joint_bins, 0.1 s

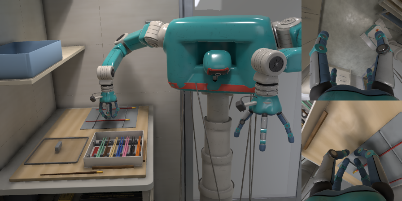R joints -59 58 23 132 -120 72 -11, 100 -504 867, 2 2 -100, -94 -33 -3, 20, tips 0 -17 123, 16 0 123, 0 17 123, -16 0 123. L joints 74 47 -66 89 -95 90 -34, 503 204 1011, 0 0 -100, 0 -100 0, 126, tips 0 73 123, 73 0 123, 0 -73 123, -73 0 123. Torso joints 520. Base. Camera 1394 208 1387, -89 -34 -29, -35 94 -4

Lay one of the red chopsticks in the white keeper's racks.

120 106 141 126 129 133 87 39 128 128 128 128 128 128 128 128 128 128 128 128 129 128 128 128 128 129 128 255 128 128 128 128 128 128 128 128 128 128 128 128 127 128 128 128
